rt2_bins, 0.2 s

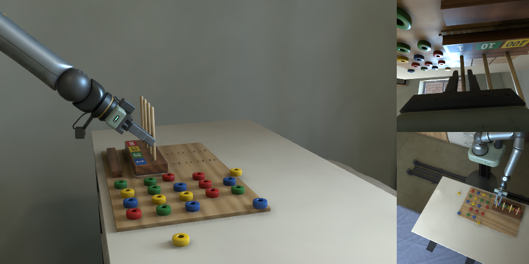R 515 341 96, 76 -1 -65, 1 100 0, 22. Base. Camera 352 -701 371, 26 93 -24, 96 -27 -2

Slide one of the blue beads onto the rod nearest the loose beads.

0 128 128 128 128 128 128 205 128 128 128
